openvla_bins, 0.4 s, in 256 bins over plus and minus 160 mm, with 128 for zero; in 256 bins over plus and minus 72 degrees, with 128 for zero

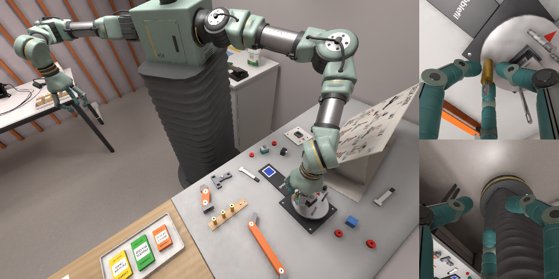R -578 -149 824, 14 68 72, 45 -69 56, 44, tips 0 -30 146, 26 15 146, -26 15 146. L 304 190 650, 11 66 75, 96 -25 8, 20, tips 0 18 146, 17 -9 146, -15 -9 147. Base. Camera 725, -14 -68 -72

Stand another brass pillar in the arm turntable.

128 128 128 128 128 128 79 128 128 128 128 128 128 128 128 128 126 120 120 128 128 128 41 128 129 128 128 128 128 127 128 128 128 128 128
